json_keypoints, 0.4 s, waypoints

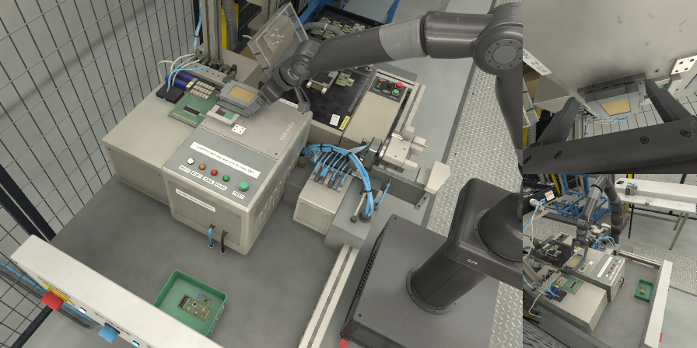R 62 -763 950, 0 -54 -84, 100 0 0, 99. Camera 803 -415 1721, -54 -23 -81, -47 88 6
{"arm": {"points": [61.9, -697.6, 1050.3, 2.6, -763.2, 949.6, 121.7, -762.7, 949.6]}}

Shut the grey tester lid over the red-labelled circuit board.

{"arm": {"points": [63.1, -675.7, 1097.8, -1.8, -741.4, 997.3, 128.1, -740.9, 997.1]}}
